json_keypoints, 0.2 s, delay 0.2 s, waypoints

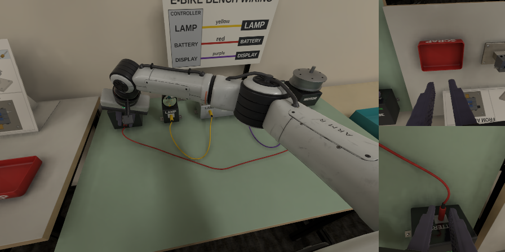R 639 85 50, 41 25 -88, 9 95 31, 26. L 439 401 257, 42 0 -91, 0 100 0, 26. Base. Head -16 44. Camera 149 -23 456, 69 -20 -69, -28 -96 0
{"right": {"points": [589.3, 55.3, 155.0, 636.5, 63.6, 42.6, 640.8, 106.8, 56.9]}, "left": {"points": [389.1, 401.3, 366.5, 439.2, 424.3, 257.4, 439.4, 378.1, 257.5]}, "base": [0.0, 0.0, 0.000], "head": [-0.279, 0.767]}

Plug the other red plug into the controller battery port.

{"right": {"points": [559.0, 17.0, 206.4, 607.8, 24.9, 94.7, 612.2, 68.0, 108.9]}, "left": {"points": [389.0, 401.2, 366.5, 439.2, 424.2, 257.5, 439.4, 378.1, 257.6]}, "base": [0.4, -0.1, 0.001], "head": [-0.281, 0.766]}
